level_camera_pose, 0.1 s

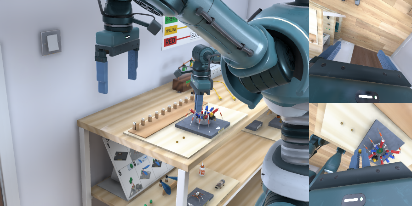R 182 525 1272, 0 100 -1, -14 1 99, 9. L -75 275 819, 0 100 0, -48 0 -87, 110. Base. Camera 647, 1 37 93, 100 -3 0
R546631568500600499486501599009 L481569455500600500452500413110 B500500500

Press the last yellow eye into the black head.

R553631575500600499456501590000
